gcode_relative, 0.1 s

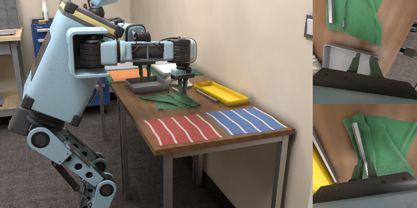R 528 2 825, -1 0 -100, -98 -18 1, 14. L 383 165 866, 2 -14 -99, -100 -9 -1, 29. Base. Camera -106 -1612 1381, 28 90 -34, 95 -30 -1

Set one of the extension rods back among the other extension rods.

T1 G91 G1 X0.5 Y0.3 Z-1.5 A0.0 B0.0 C0.0 S7.5
